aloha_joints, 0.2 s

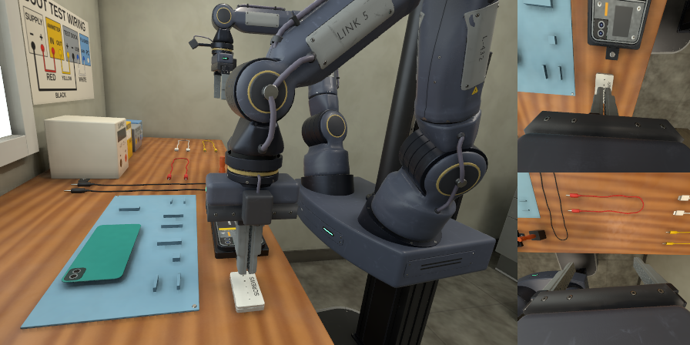R joints -5 -1 -13 91 -20 88 -8, 362 -360 1070, 0 0 -100, 0 -100 0, 110. L joints -15 26 -23 105 -13 50 88, 442 255 863, 0 0 -100, -99 10 0, 2. Torso joints 437. Camera 550 571 1085, -33 -90 -27, -94 32 7
[-0.270, 0.453, -0.400, 1.828, -0.235, 0.874, 1.528, 0.02, -0.089, -0.025, -0.229, 1.585, -0.353, 1.533, -0.135, 1.00, 0.437]

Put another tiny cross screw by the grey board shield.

[-0.313, 0.435, -0.399, 1.845, -0.241, 0.888, 1.570, 0.05, -0.089, -0.025, -0.229, 1.585, -0.353, 1.533, -0.136, 1.00, 0.437]
